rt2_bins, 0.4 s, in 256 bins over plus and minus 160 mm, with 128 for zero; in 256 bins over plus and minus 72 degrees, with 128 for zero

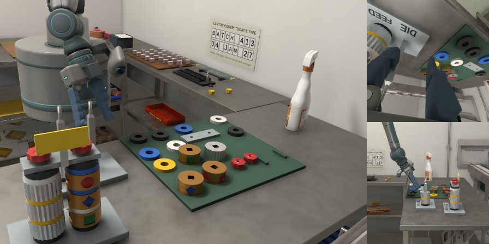R 494 -271 122, 52 1 -86, 12 99 9, 61. Camera 1083 -844 477, -48 78 -41, 83 55 7

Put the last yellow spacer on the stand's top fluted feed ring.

0 155 157 118 131 144 139 83
